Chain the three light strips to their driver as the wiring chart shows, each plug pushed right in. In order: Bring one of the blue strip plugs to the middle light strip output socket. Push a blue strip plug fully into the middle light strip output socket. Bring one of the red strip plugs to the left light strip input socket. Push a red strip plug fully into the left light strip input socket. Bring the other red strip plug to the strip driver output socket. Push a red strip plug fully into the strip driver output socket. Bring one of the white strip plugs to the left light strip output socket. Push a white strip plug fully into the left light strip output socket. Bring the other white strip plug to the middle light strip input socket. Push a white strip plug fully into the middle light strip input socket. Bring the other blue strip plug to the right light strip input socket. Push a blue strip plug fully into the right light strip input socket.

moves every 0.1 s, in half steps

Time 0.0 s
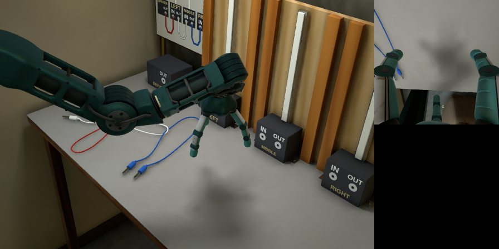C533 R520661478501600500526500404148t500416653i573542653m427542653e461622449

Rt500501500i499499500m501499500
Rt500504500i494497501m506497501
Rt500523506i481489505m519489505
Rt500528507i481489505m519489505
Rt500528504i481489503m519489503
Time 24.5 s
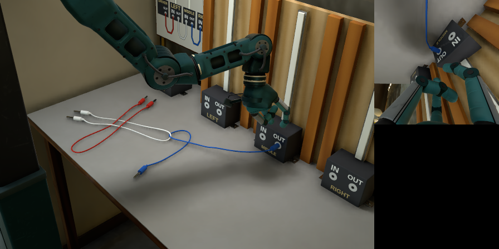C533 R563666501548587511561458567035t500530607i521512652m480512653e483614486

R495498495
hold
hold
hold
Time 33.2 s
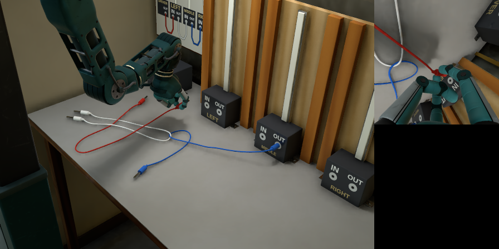C533 R495684554531588536567453558022t500530607i512507654m488507654e449628491

R563524473493512504500
R554518500495506504500
R535510513
R520504513
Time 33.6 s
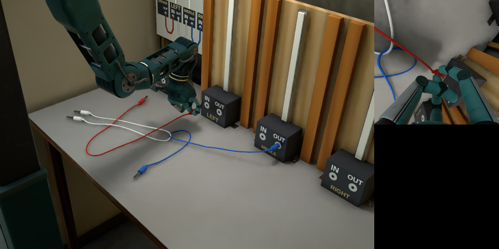C533 R505688553530590532570457556022t500530607i512507654m488507654e456625495

hold
R503500503
R500500500
hold
R500500500
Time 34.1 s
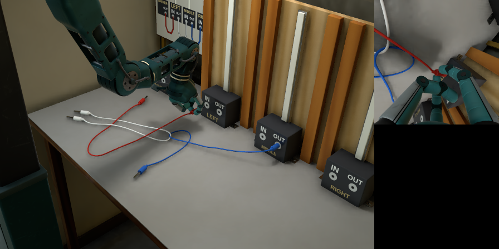C533 R506688554530590532570456556022t500530607i512507654m488507654e457624496

R506500507
R511500511
R511500511
R511500509
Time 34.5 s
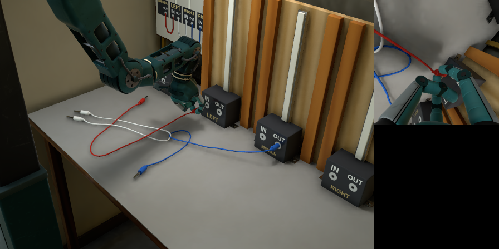C533 R508688555530590532570456556022t500530607i512507654m488507654e459623498

R510500508
R510498508
R511498509
R511500509
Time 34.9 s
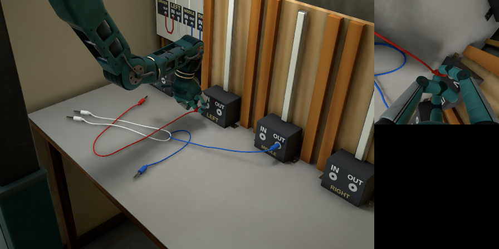C533 R510688557530590532570456556022t500530607i512507654m488507654e461622500

R510500508
R511498509
R513498511500500500500
R514500513
